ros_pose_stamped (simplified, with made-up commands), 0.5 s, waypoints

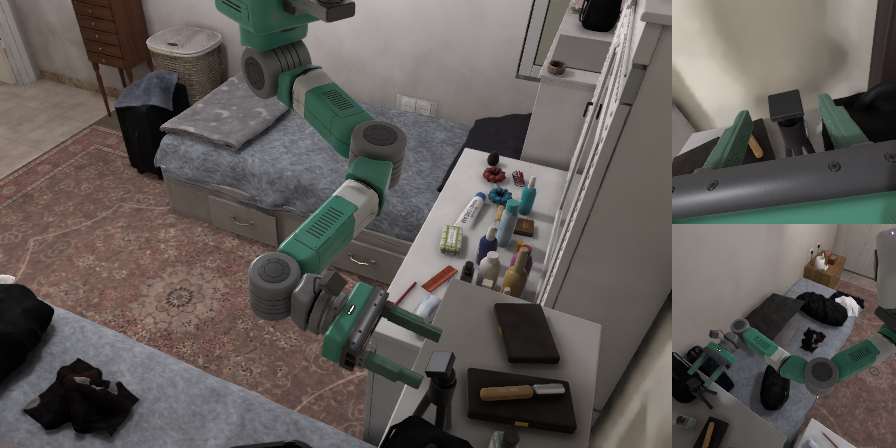R 701 -218 1361, 88 46 -12, 47 -88 0, 70. Base. Camera 982 -572 1945, -62 46 -64, 60 80 1
pose: {position: {x: 0.7008, y: -0.2180, z: 1.3613}, orientation: {x: -0.726, y: -0.180, z: -0.644, w: 0.160}}
gripper: {position: 0.0700}
base: {forward: 0.0000, left: 0.0000, turn_left: 0.000}

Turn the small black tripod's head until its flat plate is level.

pose: {position: {x: 0.7233, y: -0.2073, z: 1.3554}, orientation: {x: -0.729, y: -0.178, z: -0.642, w: 0.159}}
base: {forward: -0.0002, left: -0.0001, turn_left: 0.000}
